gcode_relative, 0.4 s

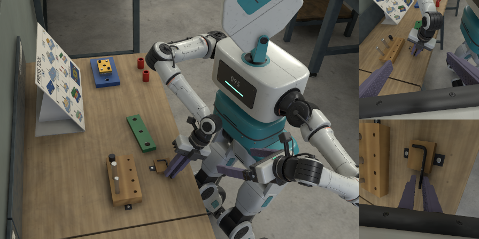R 434 40 24, 47 -18 -87, -81 30 -50, 16. L 361 278 280, 9 -82 -57, -100 -5 -7, 128. Base. Camera 1033 856 1220, -45 -59 -68, -83 56 6

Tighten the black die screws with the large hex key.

T1 G91 G1 X0.2 Y-0.4 Z-0.3 A0.4 B0.3 C0.0 S0.0
